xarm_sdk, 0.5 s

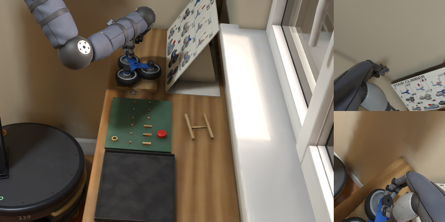R 425 -107 840, -1 1 -100, -4 100 1, 18, tips 15 30 124, 24 62 125, 6 64 125, -10 43 56, -22 41 51. L 611 -22 1312, 0 0 -100, -100 0 0, 96, tips 15 12 123, 21 -106 124, 4 -106 125, -13 -107 122, -28 -104 102. Camera 111 -1605 1815, 24 74 -63, 97 -24 8
right.set_servo_cartesian([425.0, -106.8, 839.8, 179.7, -0.8, -177.6])
right.set_gripper_position(162)
right.move_thumb(15.3, 29.8, 124.2)
right.move_index(24.3, 62.4, 125.3)
right.move_middle(6.4, 63.9, 124.8)
right.move_ring(-10.1, 43.3, 55.9)
right.move_little(-21.8, 41.5, 51.1)
left.set_servo_cartesian([611.1, -22.1, 1312.1, 179.9, 0.0, -90.0])
left.set_gripper_position(850)
left.move_thumb(15.0, 12.0, 123.1)
left.move_index(21.1, -105.7, 124.2)
left.move_middle(4.0, -106.2, 125.3)
left.move_ring(-12.5, -106.9, 121.5)
left.move_little(-28.1, -104.4, 102.2)

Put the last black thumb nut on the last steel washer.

right.set_servo_cartesian([424.1, -106.9, 839.4, 179.4, -0.7, -239.1])
right.set_gripper_position(30)
right.move_thumb(17.0, 43.8, 120.2)
right.move_index(23.0, 55.5, 123.3)
right.move_middle(6.0, 56.7, 122.1)
right.move_ring(-10.3, 43.6, 55.6)
right.move_little(-21.2, 41.0, 51.5)
left.set_servo_cartesian([610.3, -22.9, 1312.6, 179.9, 0.0, -90.0])
